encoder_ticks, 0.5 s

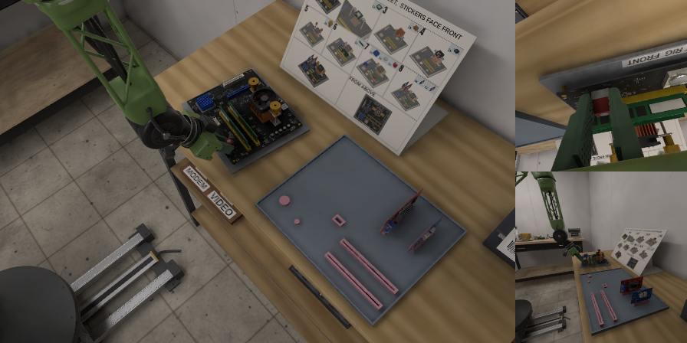R joints -4 56 117 -17 -28 3, 889 95 31, 54 18 -82, -32 95 0, 19. Torso joints 806. Base. Camera 880 -512 850, 6 53 -84, 97 -23 -8
2000,2688,3377,1850,1732,2087,19,806,0,0,2048

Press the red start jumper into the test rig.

2000,2688,3377,1851,1730,2085,34,806,0,0,2048
